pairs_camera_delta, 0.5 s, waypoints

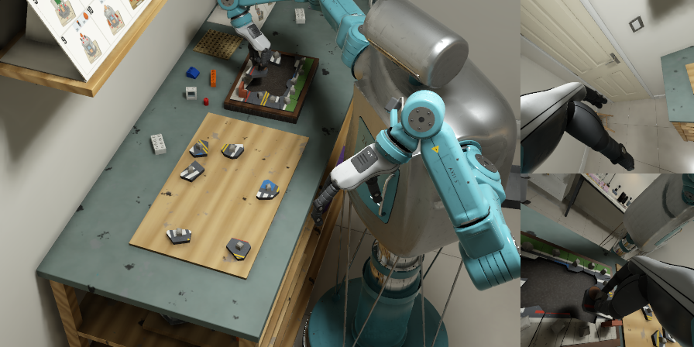R -4 -330 2263, -2 69 72, 70 52 -48, 5, tips 15 31 124, 16 60 125, 7 44 72. L 153 57 1308, -2 69 72, 93 -25 26, 96, tips 15 12 123, 21 -106 124, 4 -106 125. Base. Camera 1509, 2 -70 -72

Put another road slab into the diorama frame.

R: position x=-1 y=+21 z=+22 rotation rx=+0.1 ry=-0.1 rz=-0.1 grip=-3 thumb thumb_x=+0 thumb_y=+2 thumb_z=-1 index index_x=+0 index_y=-2 index_z=-1 middle middle_x=+0 middle_y=+0 middle_z=+0 | L: position x=+0 y=+1 z=+1 rotation rx=-0.1 ry=-0.2 rz=+0.1 | base forward=+0 left=+0 turn_left=+0.0
